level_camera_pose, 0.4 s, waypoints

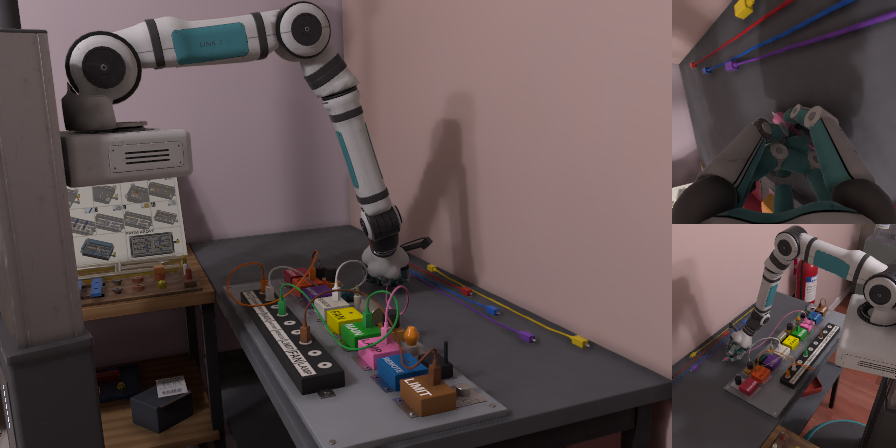R 106 429 1436, 9 72 69, -66 56 -50, 15, tips 0 11 131, 13 -5 147, -14 -19 85, -8 9 146, 15 8 111. Base. Camera 445, -1 19 98, 100 4 0
R526607609509572569434556450015t500500500i500500500m500500500r500500500l500500500 B500500500

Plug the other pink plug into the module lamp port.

R527604609510572569434557450012t500507492i493506496m501502508r507494495l505499491
